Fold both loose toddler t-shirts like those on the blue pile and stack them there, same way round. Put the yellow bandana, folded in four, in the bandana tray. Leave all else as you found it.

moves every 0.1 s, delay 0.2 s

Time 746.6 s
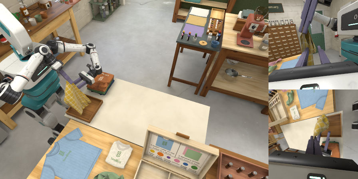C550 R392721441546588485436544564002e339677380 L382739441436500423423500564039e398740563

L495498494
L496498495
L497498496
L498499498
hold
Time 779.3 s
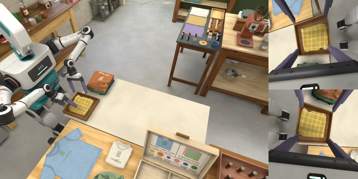C550 R371784438536592514589471464128e329696361 L384784470517592466411530535128e402697559

R502488495501500503500 L504488502501500502500
R502489495501500503500 L505488501501500503500
R502490495501500503500 L506489502501500503500
R503489495501500502500 L505489502501500503500e495493503
R503489495501500502500e492493498 L505489502502500502500
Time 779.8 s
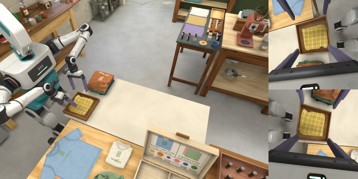C550 R372777436529594516591478464128e324693359 L386777471511594467410523536128e399694563

R502489495501500502500 L506489501501500502500
R502491496501500502500 L504491501501500502500
R501494498 L503494501
R501497499500500501500 L501497501500500501500
R501499499
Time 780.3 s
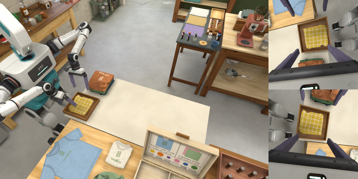C550 R373771433525595518591482464128e320690358 L389771472507595469409518536128e397691565

hold
hold
hold
R497504502 L497505501
R495509504 L495509502
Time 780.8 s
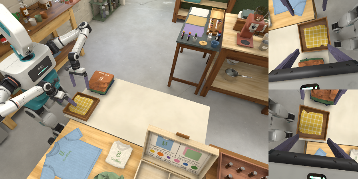C550 R374771433525595518592483464128e320690358 L389770473506595469408517536128e397691566

R492513506500500499500 L492513503500500499500
R490517507 L489517504
R489519507500500499500 L488519504500500499500
R490519507 L488519505499500499500
R490519507499500499500 L489519505
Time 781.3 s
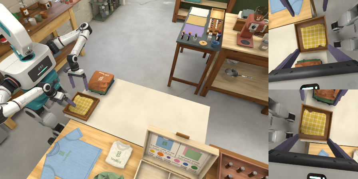C550 R370777436526595518591482464128e322692358 L385777474507595469409518536128e398693565

R491519506 L490519504500500499500e505507496
R493520505500500499500 L492521503500500499500e505507493
R495522503500500499500e509511502 L495522501500500499500
R498522502e509512502 L498522501
R499522500e508514503 L499522501
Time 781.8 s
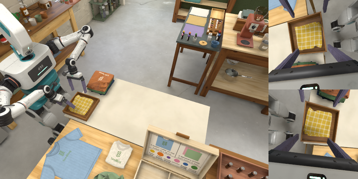C550 R365787439527595517591480464128e327697359 L380786476509595469409520536128e400698563

R500523499 L500523500
R500522500 L500522500
R500518500 L500518500
R500513500 L500513500
R500507500 L500506500
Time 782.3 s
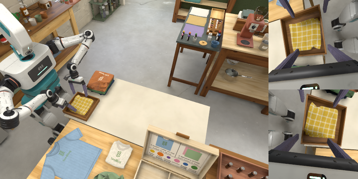C550 R365800439528595517591480464128e332705360 L380800476509595469409521536128e403706560

hold
L500500500
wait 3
R502499499 L502500500
R504500498 L504500499
R505500498 L505500498
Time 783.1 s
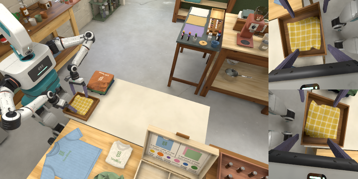C550 R365803439528595517591480464128e332708361 L380802476509595469409521536128e403708559

R506500498 L506500497
R507500497 L507500497
R507500497 L508499496
R507500497 L508499496
R508500497 L508500497
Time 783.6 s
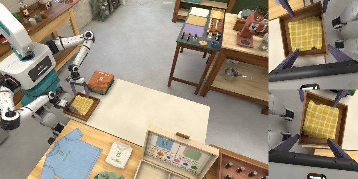C550 R368803438528595517591480464128e332708360 L382802475509595469409520536128e403708559

R508500497e500497500 L508501497
R508500497e500497500 L508500497
R507500496e500497501 L508500497
R507500496e499497499 L508500497
R506500498 L506500498
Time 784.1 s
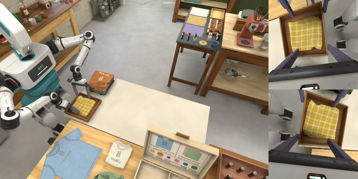C550 R371803436527595517591480464128e332707360 L386802474509595469409520536128e403707559

R504500499 L504500498
R502500499
hold
hold
hold
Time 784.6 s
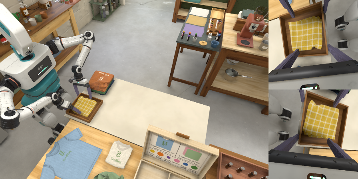C550 R374802435528595517591480464128e332706361 L389802472509595469409520536128e404707559

hold
hold
hold
L500501501
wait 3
R500496500 L499495500e499495499
R499491501 L498490500e499491502
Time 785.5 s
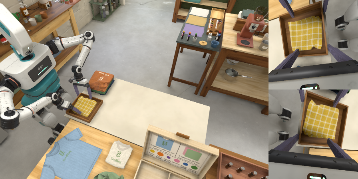C550 R374802435528595517591480464128e332706361 L389802473509595469409521536128e403707559

R498485501500500501500 L498485501500500501500e497489503
R497481501501500502500 L498482501e497487506
R497480502 L497480501501500502500
R497481502501500501500 L497480501
R498485501 L498484501
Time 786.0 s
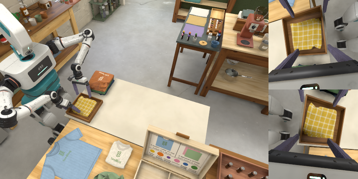C550 R373797435526595517591481464128e330702360 L388796473508595468409520536128e402702560

R499489500500500501500 L498489501500500501500
R499494500 L499494500
hold
hold
hold
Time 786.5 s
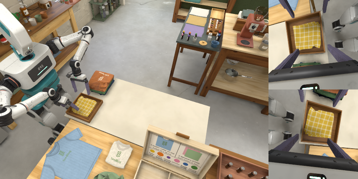C550 R372789436525595518591483463128e328698360 L387789473506595469408518536128e401698562

hold
R500494498500500501500 L502501497502500501460
R501487494500500502500 L504501494504500501460
R502480489500500502500 L507500491506500502460
R501476486499500503500e485486496 L508500488508500503500
R500474484499500504500e483486495 L508500488508499503460
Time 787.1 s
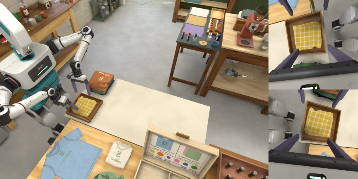C550 R372785434523596518592485464128e326696359 L388789472505596473408515537128e402698559

R500474483499500504500e483489495 L508500490508499503475
R499474482500500504500 L507500491509500503500
R498475481499500504500 L506501493509500503500
R497476480499501504500 L505502495506499502500
R496478480499501504500 L505503496
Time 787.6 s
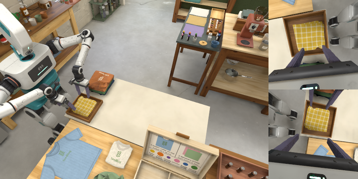C550 R372771425517597517593491464128e317690356 L392789466499599490407503538080e405696544

R496478479499500504500 L504506496
R495479477498500504500 L504510496
R494480476498500504500 L504514497e501504493
R494482477498500504500 L504515498
R494486481499500504500 L502512499
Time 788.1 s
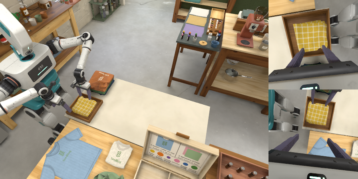C550 R370760414510598515593496463128e308689353 L395792464497600493407500537080e406698538

R496491486499500503500 L500510500
R498495493
hold
R500500500 L501500500
hold
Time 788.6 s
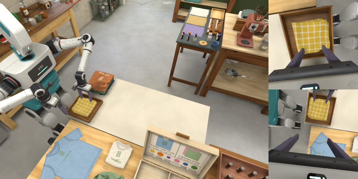C550 R368753406505599513593500463128e304689352 L396798464497600493407500537080e406700536

L500500500
hold
hold
L500499499
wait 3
L500502500
